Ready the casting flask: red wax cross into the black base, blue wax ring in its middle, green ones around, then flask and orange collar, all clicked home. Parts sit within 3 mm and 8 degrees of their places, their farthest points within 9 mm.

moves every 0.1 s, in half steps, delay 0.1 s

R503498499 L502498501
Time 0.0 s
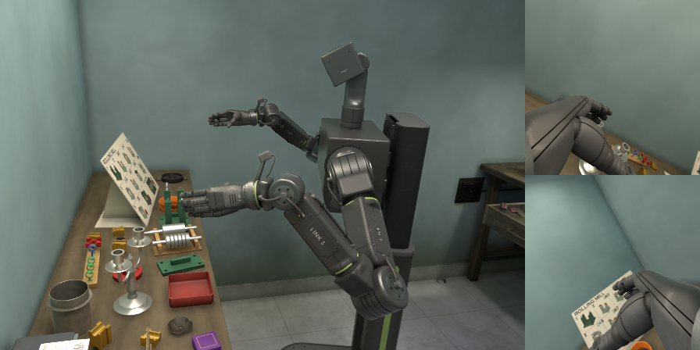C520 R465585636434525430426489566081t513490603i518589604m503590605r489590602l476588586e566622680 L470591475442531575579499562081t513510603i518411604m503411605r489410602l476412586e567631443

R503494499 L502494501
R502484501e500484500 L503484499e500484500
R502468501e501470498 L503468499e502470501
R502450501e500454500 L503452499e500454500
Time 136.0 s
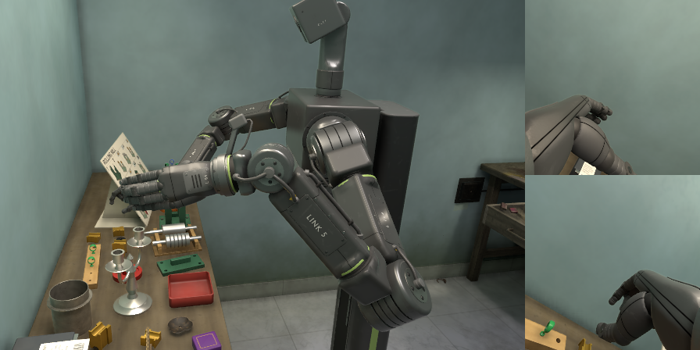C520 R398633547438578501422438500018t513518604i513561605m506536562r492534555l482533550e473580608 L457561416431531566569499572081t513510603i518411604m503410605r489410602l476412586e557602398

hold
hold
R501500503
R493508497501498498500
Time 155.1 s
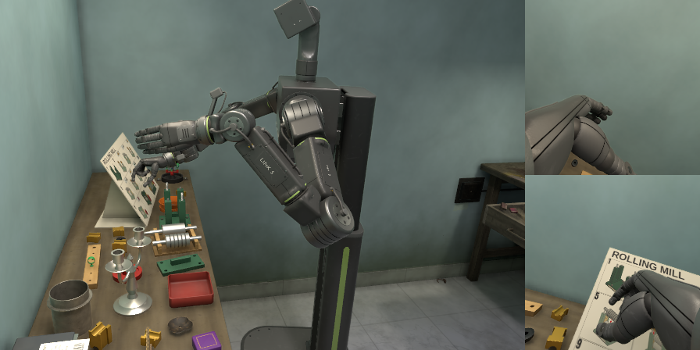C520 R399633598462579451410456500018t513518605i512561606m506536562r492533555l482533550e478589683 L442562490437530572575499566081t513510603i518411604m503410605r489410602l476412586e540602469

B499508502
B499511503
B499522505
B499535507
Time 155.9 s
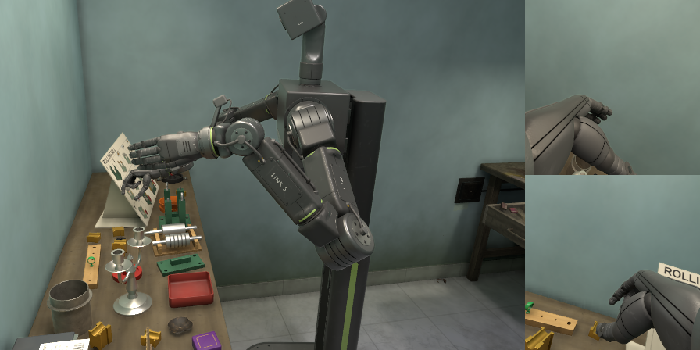C520 R400633567464579449410457496018t513518605i512561606m506536562r492533555l482533550e475589656 L447562461434531569572499569081t513510603i518411604m503410605r489410602l476412586e546602444

B498554511
B498548510
B498540508
B499529506
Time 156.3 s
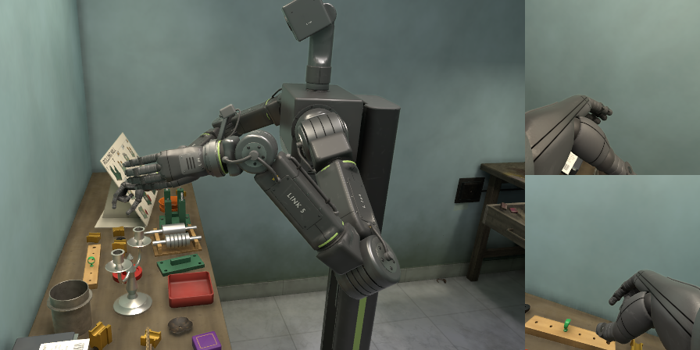C520 R402633537466579448410457493018t513518605i512561606m506536562r492533555l482533550e473589626 L453562434432531567570499572081t513510603i518411604m503410605r489410602l476412586e553602417

B499517504
hold
hold
hold
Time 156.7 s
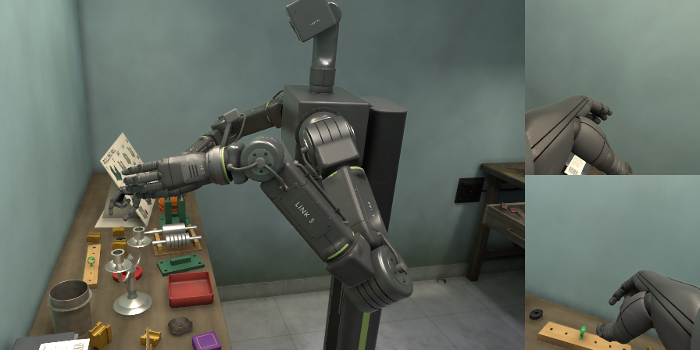C520 R402633533466578448410457492018t513518605i512561606m506536562r492533555l482533550e474589621 L454562429432531566569499572081t513510603i518411604m503410605r489410602l476412586e554601412

hold
hold
hold
hold
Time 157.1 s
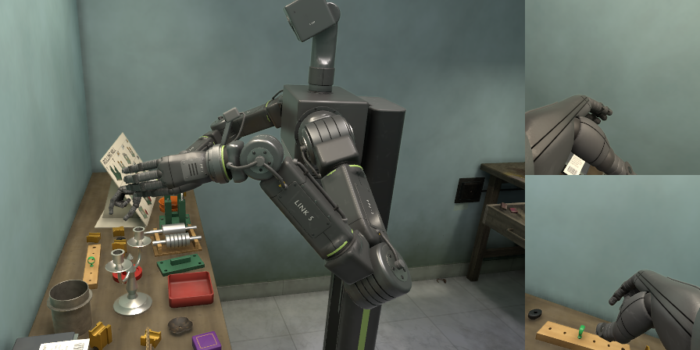C520 R402633533466578448410457492018t513518605i512561606m506536562r492533555l482533550e473589621 L454562430432531566569499572081t513510603i518411604m503410605r489410602l476412586e554602413

hold
R494506498503500499500
R484514487510500498500
R471528471520498493500
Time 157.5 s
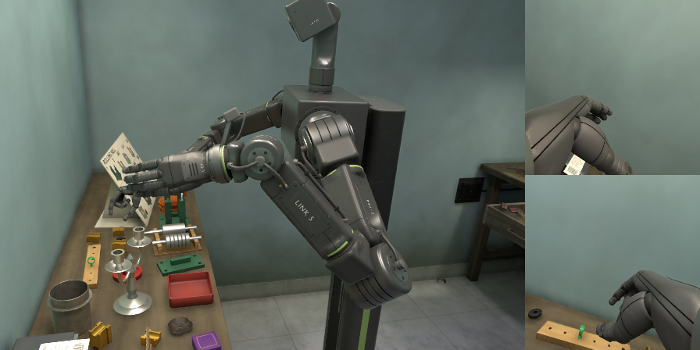C520 R401634533467579449410457492018t513518605i512561606m506536562r492533555l482533550e473589621 L454561430432531566569499572081t513510603i518411604m503410605r489410602l476412586e554602413

R461538458532498492500
R453546452540498488500
R451548451541498489500
R452552454537500489500
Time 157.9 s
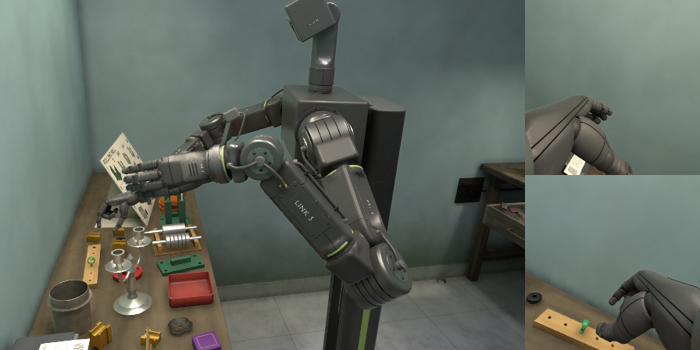C520 R394642526472589464408465483018t513518605i512561606m506536562r492533555l482533550e465586609 L454562430432531566569499572081t513510603i518411604m503410605r489410602l476412586e554602413

R458552461530500491500e465486392
R472548473519500495500
R488538488
R499524497
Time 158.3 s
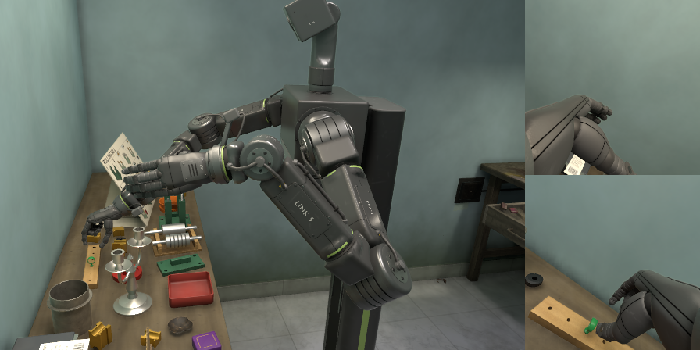C520 R387651520477595479407472478018t513518605i512561606m506536562r492533555l482533550e458584592 L454562430432531566569499572081t513510603i518411604m503410605r489410602l476412586e554602413

hold
hold
R501498503
hold
R501500503
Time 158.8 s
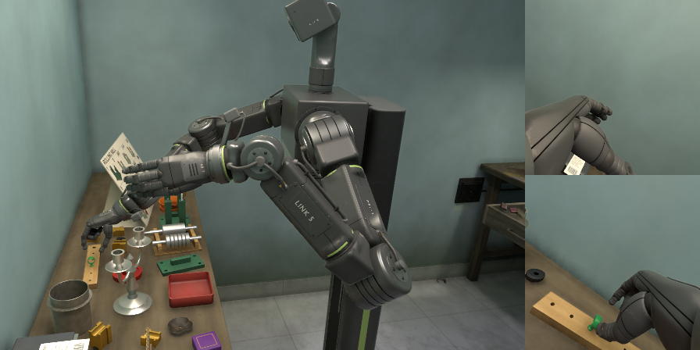C520 R387653519477595480407472478018t513518605i512561606m506536562r492533555l482533550e458585589 L454562430432531566569499572081t513510603i518411604m503410605r489410602l476412586e554602413

R501508503500498500500
R500518500500494500500
R496530498500494500500
R494536498500494500500
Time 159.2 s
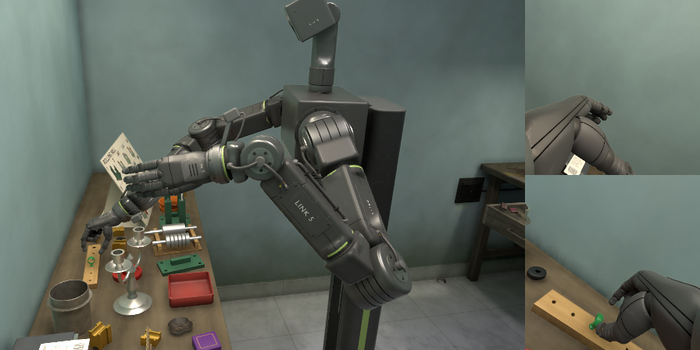C520 R387655519477595480407473476018t513518605i512561606m506536562r492533555l482533550e459586589 L454562430432531566569499572081t513510603i518411604m503410605r489410602l476412586e554602413

R494534498
R496524500
R497514501
R499506502500500500500
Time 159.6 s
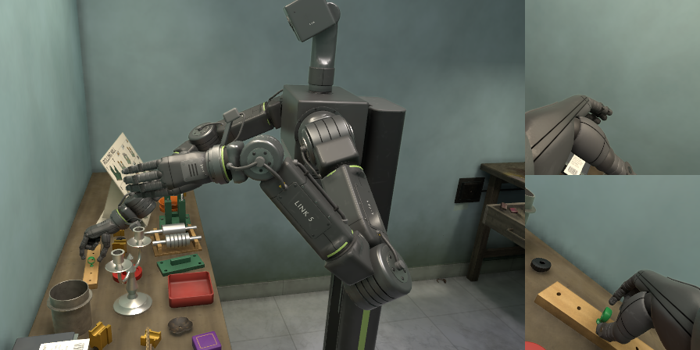C520 R385661519478595479407473474018t513518605i512561606m506536562r492533555l482533550e460590585 L454562430432531566569499572081t513510603i518411604m503410605r489410602l476412586e554602413

R501500503
hold
hold
Rt500504500i500496500
Rt500507500i500494500
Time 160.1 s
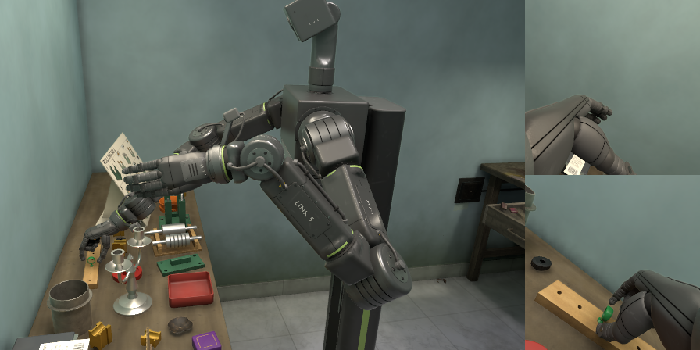C520 R385662519478595479407473474018t513518605i512561606m506536562r492533555l482533550e460590584 L454562430432531566569499572081t513510603i518411604m503410605r489410602l476412586e554602413

Ri500493500
Rt500506500i501493500
Rt500506500i501493500
Rt500503499i500496499
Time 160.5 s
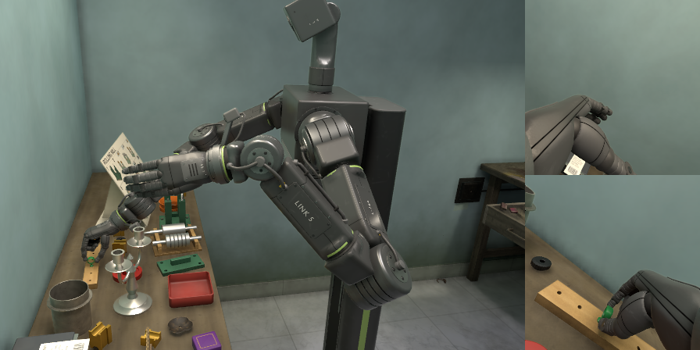C520 R385662519478595479407473474008t513524605i513554606m506536562r492533555l482533550e460590584 L454562430432531566569499572081t513510603i518411604m503410605r489410602l476412586e554602413

Rt501506498i501493498m500500498r500501498l500500498
Rm500500497r500500498
Rt500509498i501492498r500500497l500500498
Rm500500497l500500498
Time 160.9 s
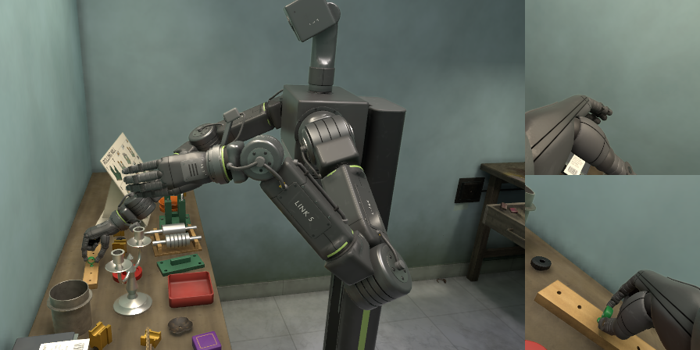C520 R385662519478595479407473474007t513525605i513553606m506536560r492534554l482533548e460590584 L454562430432531566569499572081t513510603i518411604m503410605r489410602l476412586e554602413

hold
Rt501508498m500500498r500501498l500501498
hold
hold
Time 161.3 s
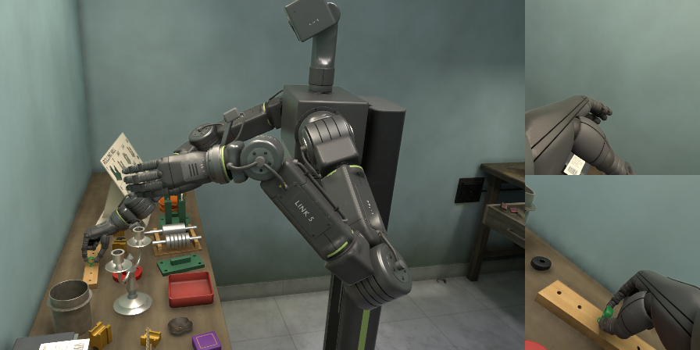C520 R385662519478595479407473474007t512525605i513553606m506536558r492534551l482534546e460590584 L454562430432531566569499572081t513510603i518411604m503410605r489410602l476412586e554602413

R501490503
R501482503
R501466503
R506458507e489470521
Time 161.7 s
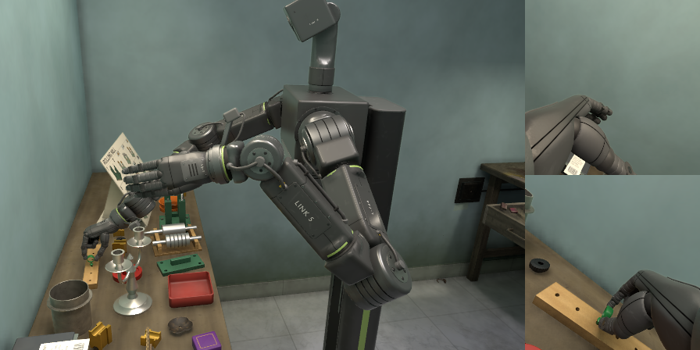C520 R385660519478595479407473474007t513525605i513553606m506536557r492535550l482534546e460590585 L454562430432531566569499572081t513510603i518411604m503410605r489410602l476412586e554602413

R514458534500502506500e495474552
R522462566499504513500
R530456593499504519500
R534448605500506522500
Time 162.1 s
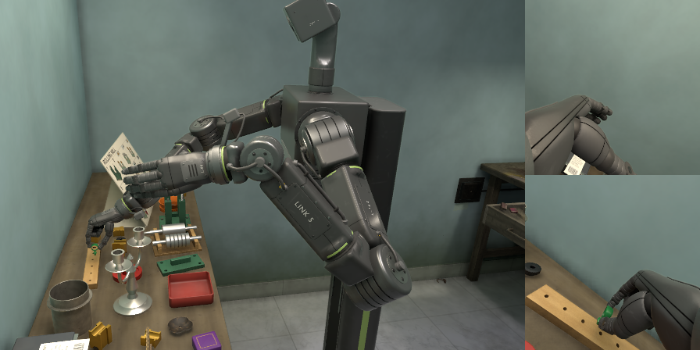C520 R387653525473594480408469475007t513525605i513553606m506536557r492535550l482534546e459586593 L454562430432531566569499572081t513510603i518411604m503410605r489410602l476412586e554602413

R535438608501506524500
R537432604501506524500e549482611
R535428602500506526500e551478601
R534426601500508526500e555472597
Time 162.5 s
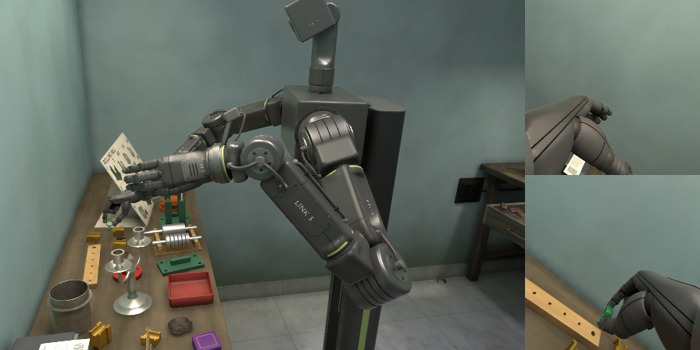C520 R393642544459589482413456478007t513525605i513553606m506536557r492535550l482534546e466584614 L454561430432531566569499572081t513510603i518411604m503410605r489410602l476412586e554602413

R533428603500508526500
R535432603503506525500
R533444603501506522500
R533460596502506520500
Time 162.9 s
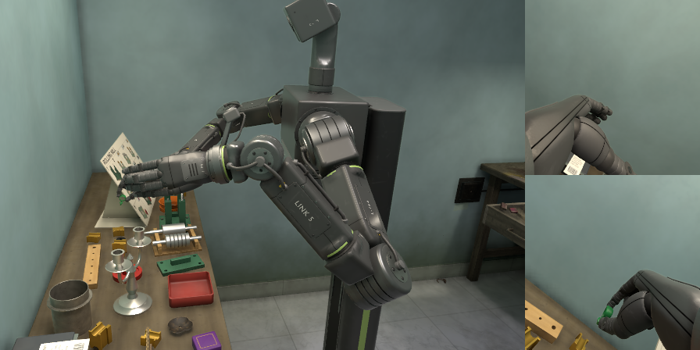C520 R398629562445582484420443482007t513525605i513553606m506536557r492535550l482534546e477579631 L454562430432531566569499572081t513510603i518411604m503410605r489410602l476412586e554602413

R524478577
R519492553e535486530
R508498527e517488516
R504500512e505494504
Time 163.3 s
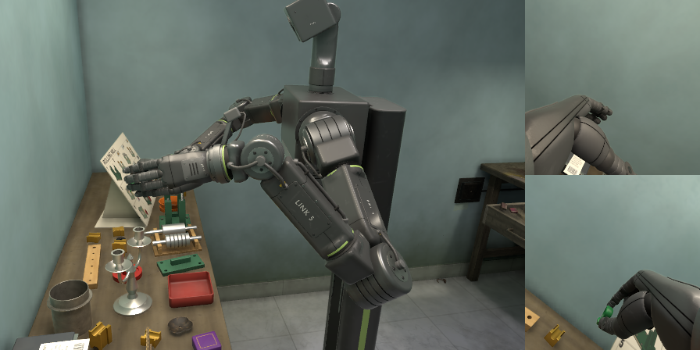C520 R403625575439578486424437483007t513525605i513553606m506536557r492535550l482534546e488576641 L454561430432531566569499572081t513510603i518411604m503410605r489410602l476412586e554602413

hold
hold
hold
B500498499
B500491498
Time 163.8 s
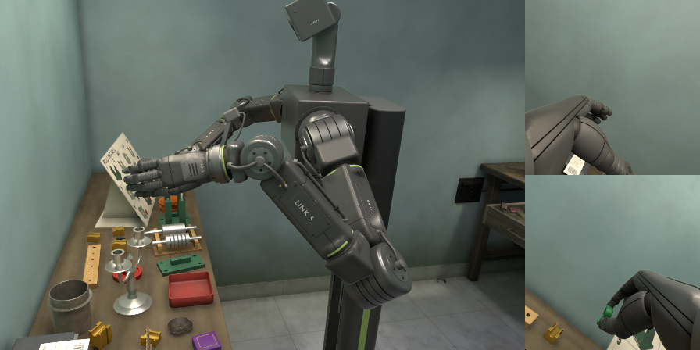C520 R402625575439578486424437483007t513525605i513553606m506536557r492535550l482534546e488576641 L454561430432531566569499572081t513510603i518411604m503410605r489410602l476412586e554602413

R502498501499500502500 B501480495
R501500507 B501469492
B501460489
B501452487
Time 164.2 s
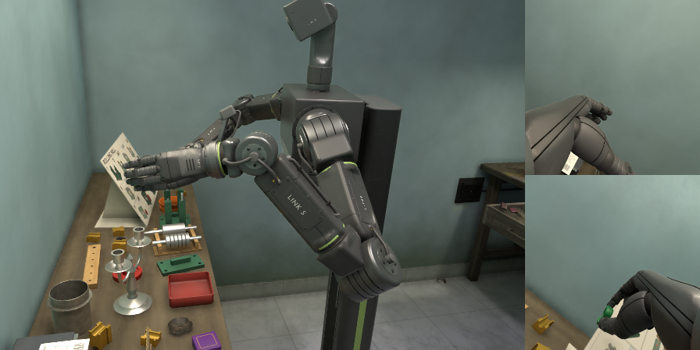C520 R402625587438578487424437484007t513525605i513553606m506536557r492535550l482534546e489576650 L451562441433531567571499571081t513510603i518411604m503410605r489410602l476412586e551601420

B501446485
B501441484
B501437483
B501434482
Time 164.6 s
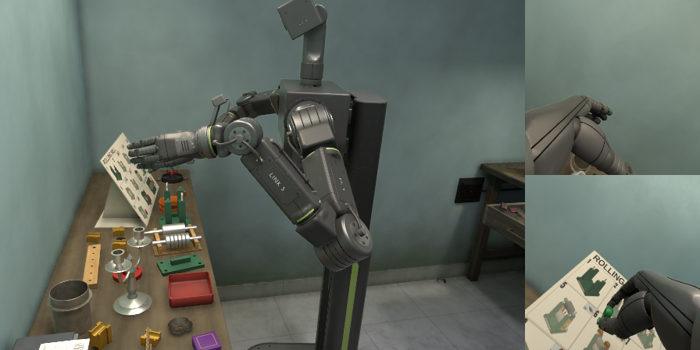C520 R403625618438578490423437488007t513525605i513553606m506536557r492535550l482534546e493576675 L445562470436531570574499568081t513510603i518411604m503410605r489410602l476412586e545602443

B501434482
B501436483
B501440484
B501445485
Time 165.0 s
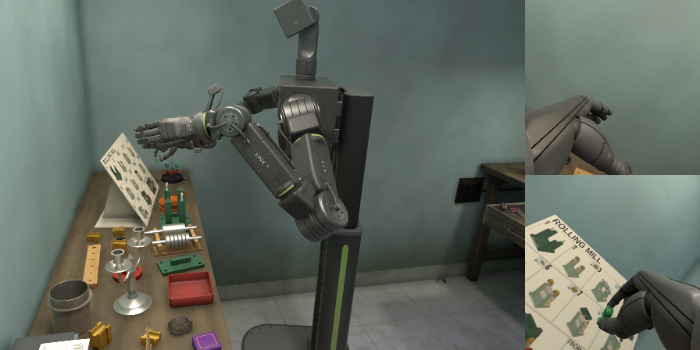C520 R406626655437578493423437492007t513525605i513553606m506536557r492535550l482534546e498576706 L440561504440531573577499564081t513510603i518411604m503410605r489410602l476412586e538602472

B501451486
B501459489
B501468491
B500478494
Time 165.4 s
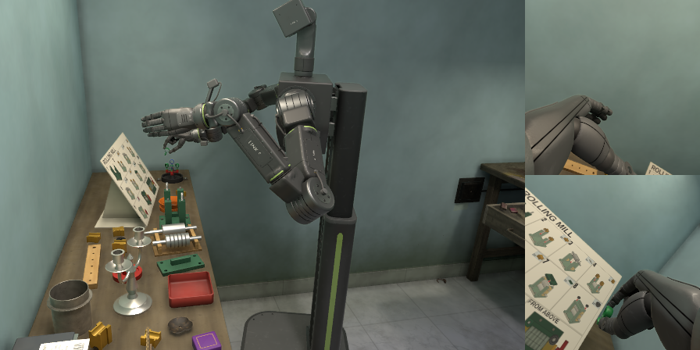C520 R409626680437578495423437495007t513525605i513553606m506536557r492535550l482534546e503576729 L437561529442531576579499561081t513510603i518411604m503410605r489410602l476412586e534602494

B500488497
hold
hold
R502498496
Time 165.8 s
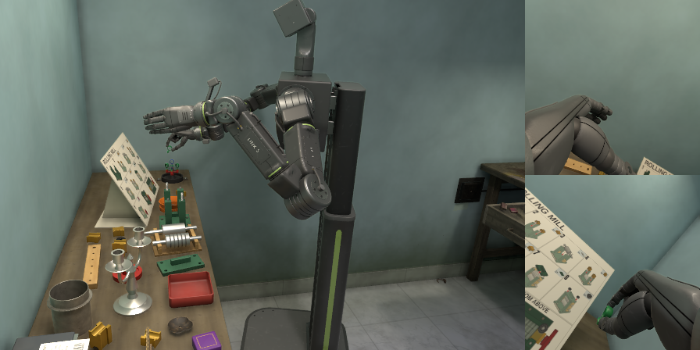C520 R410625685437578496423437496007t513525605i513553606m506536557r492535550l482534546e505576736 L437561533443531576580499560081t513510603i518411604m503410605r489410602l476412586e533602500

hold
hold
R501500513
R500502526500500496500
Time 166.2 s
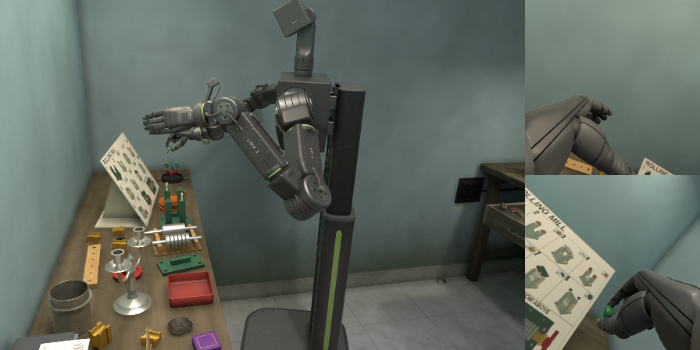C520 R409625685437578496423437496007t513525605i513553606m506536557r492535550l482534546e505576736 L436561533443531576580499560081t513510603i518411604m503410605r489410602l476412586e533602500

R495504552496502488500
R492506577492504477500
R488508601489506469500
R487512614488508462500
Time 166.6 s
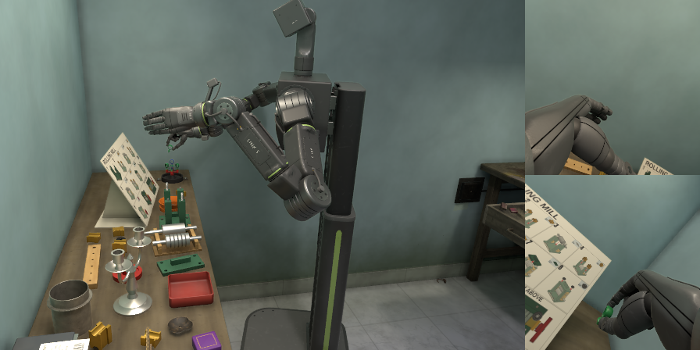C520 R408627695444583495417444498007t513525605i513553606m506536557r492535550l482534546e508574738 L436562533443531576580499560081t513510603i518411604m503410605r489410602l476412586e533602500

R487518618488508462500e495448507
R486526611487506464500e483452499
R490544587489506474500e471474492
R493560558494504482500e470506488
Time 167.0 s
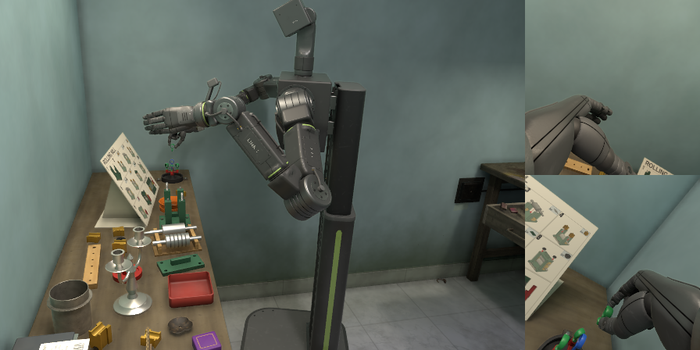C520 R406631715464593489407464505007t513525605i513553606m506536557r492535550l482534546e508566739 L436561533443531576580499560081t513510603i518411604m503410605r489410602l476412586e533602500

R499560528e479524489
R502544512
R504524502
hold
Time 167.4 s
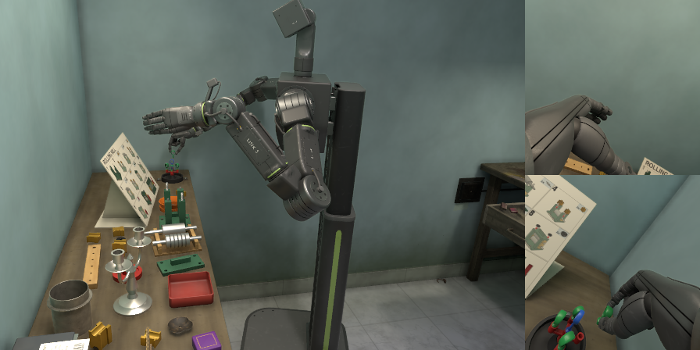C520 R406641720469594488405470507007t513525605i513553606m506536557r492535550l482534546e504568738 L436562533443531576580499560081t513510603i518411604m503410605r489410602l476412586e532602500

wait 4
R501500498
hold
hold
R503498499
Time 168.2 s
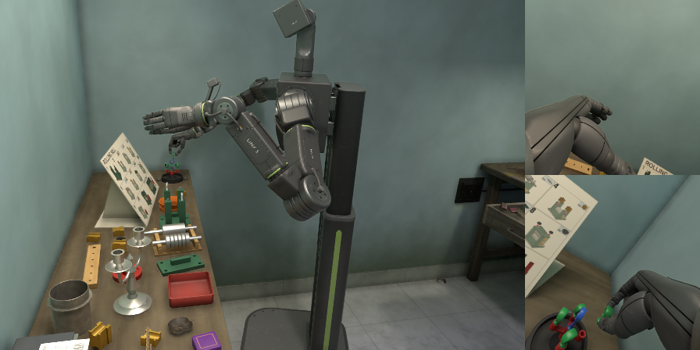C520 R406642720469594489405469507007t513525605i513553606m506536557r492535550l482534546e504569737 L436561533443531576580499560081t513510603i518411604m503410605r489410602l476412586e532602500

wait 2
R501506498
R501516498
R500526496
R498530495
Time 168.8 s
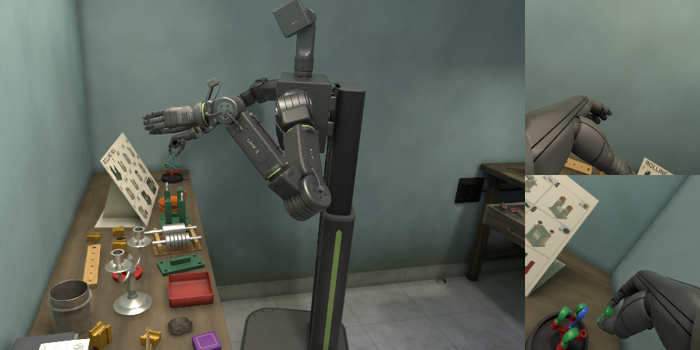C520 R406643720469594489405469507007t513525605i513553606m506536557r492535550l482534546e504570737 L437561533443531576580499560081t513510603i518411604m503410605r489410602l476412586e532602500

R498532495
R500532496
R502530496
R502524496497500501500t502508498i501491498m500501499
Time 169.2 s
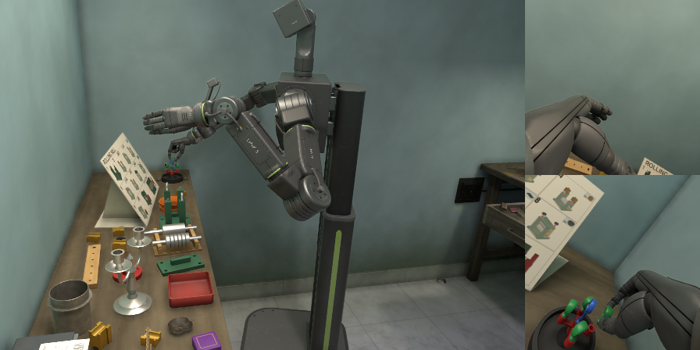C520 R405649719469594489405469507007t513525605i513553606m506536557r492535550l482534546e503575736 L436561533443531576580499560081t513510603i518411604m503410605r489410602l476412586e532602500

R503518499
R502514501
hold
hold
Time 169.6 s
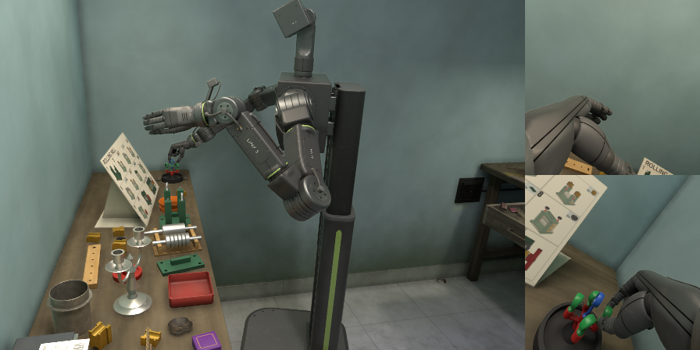C520 R405653718469594487405469507007t514525605i513553606m506537557r492535550l482534546e503579735 L436561533443531576580499560081t513510603i518411604m503410605r489410602l476412586e532602500

hold
R503500499t500506499i501493498
Rt500502500i500498500
Rt500499500i500501500
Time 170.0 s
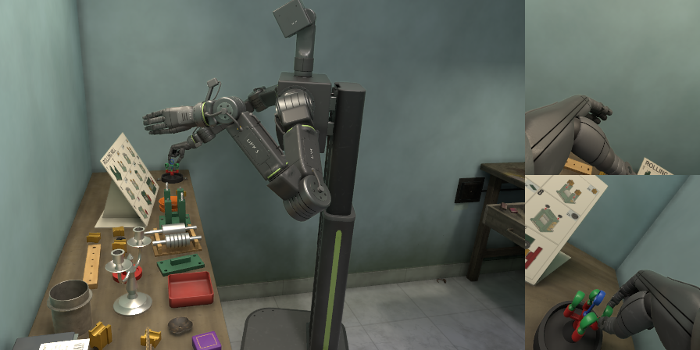C520 R405653719468594487405469507007t514525605i513553606m506537557r492535550l482534546e503579734 L436561533443531576580499560081t513510603i518411604m503410605r489410602l476412586e532602500

Rt500499500i500501500
Rt500498500i500501500
Rt500497500i500502500
Rt500494500i500506499m500500501r500500501l500500501
